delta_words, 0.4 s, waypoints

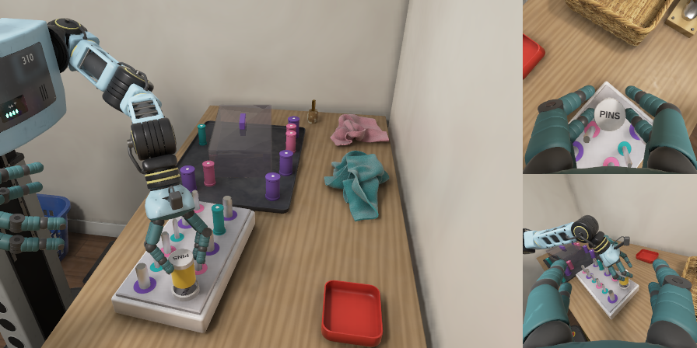R -317 359 495, 78 26 57, 54 17 -82, 112, tips 19 -66 131, 19 66 131, -19 66 131, -19 -66 131. L -145 532 563, 21 86 -46, -91 0 -42, 40, tips 19 28 131, 19 -28 131, -19 -29 131, -19 29 132. Base. Camera 682, 0 53 85, 100 1 0

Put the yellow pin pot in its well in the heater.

R right 0 L right 1 down 11 tipaway 0 open 1t500500500i500500500m500507499r500493498 B500500500
